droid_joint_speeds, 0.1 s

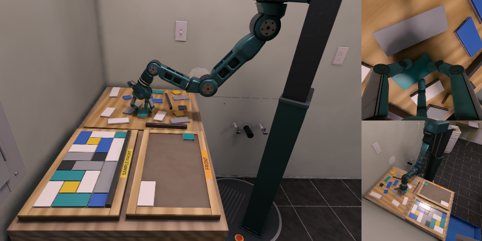R joints -29 31 82 3 -78 150, 549 223 37, 11 -25 -96, -59 -80 14, 44, tips 0 -33 153, 20 11 150, -30 18 152. Torso joints 663. Base. Camera -156 1027 565, 45 -75 -49, -84 -54 6

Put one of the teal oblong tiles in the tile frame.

[-0.17, -0.02, 0.40, 0.10, -0.40, -0.14, 0.80, 0.000, 0.000, 0.000, 0.000, 0.000, 0.000, 0.000, 0.000, 0.000, 0.000, 0.000, 0.000, 0.00]
